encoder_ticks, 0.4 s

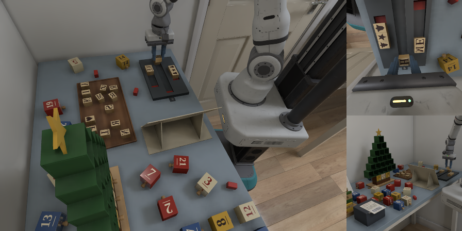R joints 24 20 125 0 35 48, 442 -170 64, 0 0 -100, 95 30 0, 29. Torso joints 434. Base. Camera 463 564 601, -11 -60 -79, -99 4 11
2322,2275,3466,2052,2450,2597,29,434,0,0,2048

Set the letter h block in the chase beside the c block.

2325,2273,3472,2047,2445,2603,0,434,0,0,2048
